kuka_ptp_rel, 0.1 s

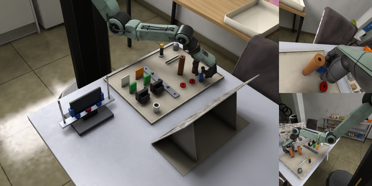R joints -60 32 71 12 -71 -21, 372 627 809, 0 -3 -100, 16 99 -3, 30, tips 20 32 149, 31 80 150, 8 81 150, -14 48 80. Torso joints 609. Base. Camera 1455 265 1778, -70 3 -71, 4 100 1

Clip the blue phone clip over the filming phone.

PTP_REL {A1 0.05, A2 -0.10, A3 -0.54, A4 0.09, A5 0.61, A6 -0.19}
